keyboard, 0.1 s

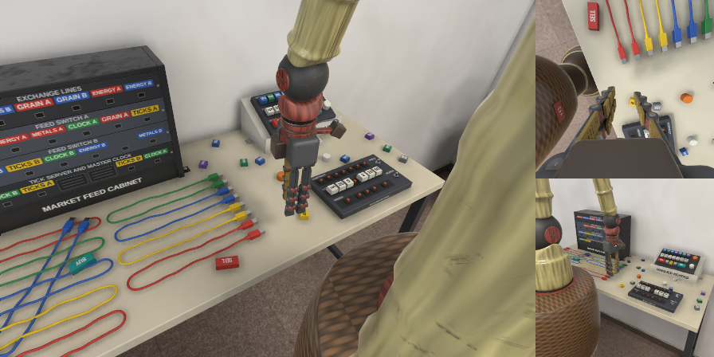R 67 475 490, 2 100 0, -30 0 95, 36. Base. Camera 570, 2 65 76, 100 -3 0

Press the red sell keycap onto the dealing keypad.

> a22 f2 s17 e1
